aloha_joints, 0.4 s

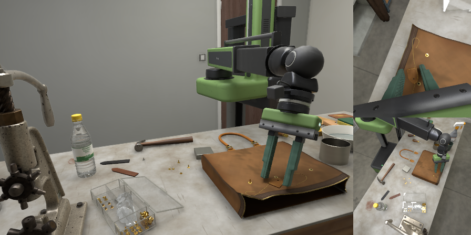R joints -73 217 -18 -77 50, 353 740 53, 36 13 -92, 43 -90 4, 36. Torso joints 571. Camera 705 1086 330, -33 -90 -28, -93 36 -6
[-1.279, 0.217, -0.318, -1.338, 0.866, 0.33, 0.571]

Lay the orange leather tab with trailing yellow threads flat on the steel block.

[-1.268, 0.237, -0.275, -1.408, 0.832, 0.33, 0.571]
